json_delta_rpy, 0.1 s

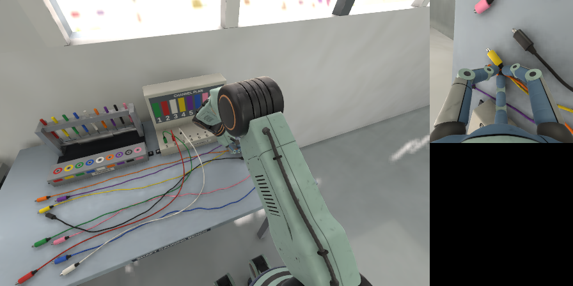R 502 -163 15, -20 -62 -76, 24 73 -65, 8, tips 0 -13 145, 10 4 144, -11 5 145. Base. Camera 47 177 631, 62 -29 -73, -42 -91 0

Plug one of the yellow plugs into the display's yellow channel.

{"arm": {"position": {"x": 0.0, "y": 0.0, "z": 1.0}, "grip": 0.10, "thumb": {"thumb_x": 0.0, "thumb_y": -6.7, "thumb_z": 1.4}, "index": {"index_x": 5.0, "index_y": 3.0, "index_z": 2.0}, "middle": {"middle_x": -6.0, "middle_y": 3.0, "middle_z": 2.0}}}
